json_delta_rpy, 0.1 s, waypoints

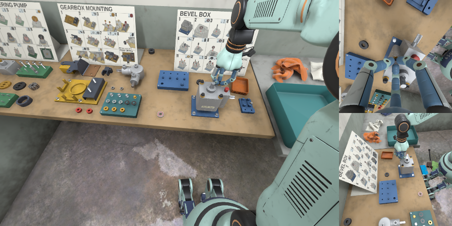R 469 -9 145, 0 0 -100, -98 20 0, 6, tips 0 -11 147, 11 5 147, -9 6 146. Camera 48 209 560, 53 0 -85, 0 -100 0

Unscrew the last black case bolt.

{"arm": {"position": {"x": 0.0, "y": 0.0, "z": 2.5}, "rotation": {"roll": 0.0, "pitch": 0.0, "yaw": -2.5}, "grip": 0.00, "thumb": {"thumb_x": 0.0, "thumb_y": 4.0, "thumb_z": -1.5}, "index": {"index_x": -4.5, "index_y": -3.0, "index_z": -2.0}, "middle": {"middle_x": 4.0, "middle_y": -2.5, "middle_z": -2.0}}}
